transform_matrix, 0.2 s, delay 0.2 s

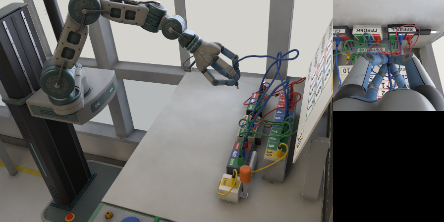R 709 62 1029, 76 1 -66, 47 69 55, 7, tips 0 -15 155, 15 0 156, 0 10 153, -10 0 153. Base. Camera 938 -900 1634, -37 72 -59, 92 38 -12
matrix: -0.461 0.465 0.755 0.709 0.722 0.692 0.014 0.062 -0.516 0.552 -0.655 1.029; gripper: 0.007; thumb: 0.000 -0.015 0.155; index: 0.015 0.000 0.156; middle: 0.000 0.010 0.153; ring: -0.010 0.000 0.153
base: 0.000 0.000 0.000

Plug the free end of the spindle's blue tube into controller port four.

matrix: -0.445 0.446 0.776 0.775 0.723 0.690 0.018 0.063 -0.528 0.570 -0.630 1.031; gripper: 0.000; thumb: 0.000 0.009 0.140; index: -0.022 0.000 0.128; middle: 0.000 -0.020 0.130; ring: 0.020 0.000 0.129
